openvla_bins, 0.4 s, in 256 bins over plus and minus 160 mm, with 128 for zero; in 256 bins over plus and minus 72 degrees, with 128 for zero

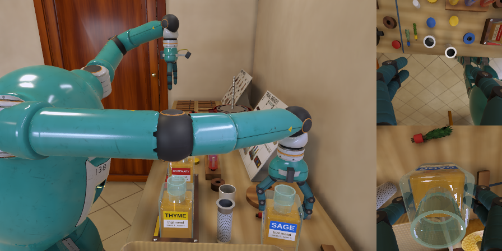R 243 212 682, 1 94 33, 98 7 -21, 82, tips 0 -51 145, 12 48 147, -12 47 147. L -71 -177 1117, 0 94 33, -4 33 -94, 101, tips 0 60 146, 12 -58 147, -12 -58 147. Base. Camera 544, 0 -94 -34

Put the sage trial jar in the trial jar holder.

127 88 114 129 127 128 135 128 128 128 128 128 128 128 128 128 128 128 128 128 128 128 206 128 128 128 128 128 128 128 128 128 128 128 128
